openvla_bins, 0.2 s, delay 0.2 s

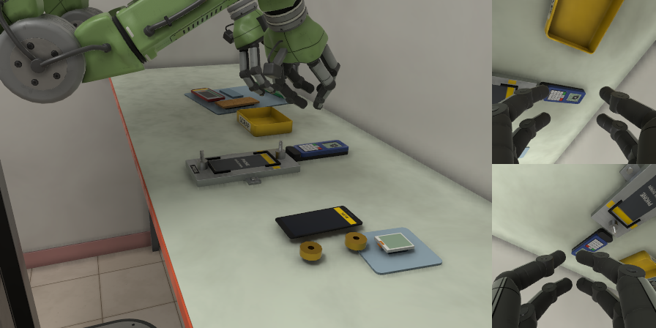R 111 -118 729, 34 61 72, -85 -12 51, 11, tips 18 -17 146, 18 10 145, -18 10 145, -18 -10 145. L 66 -179 917, 45 83 32, 67 -55 50, 57, tips 18 37 147, 18 -37 147, -18 -37 147, -18 37 147. Base. Camera 353, 1 -91 -41

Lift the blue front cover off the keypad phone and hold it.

128 123 138 102 92 75 28 128 128 128 128 128 128 128 128 128 128 128 128 141 130 121 160 180 154 116 128 128 128 128 128 128 128 128 128 128 128 128 128 128 128
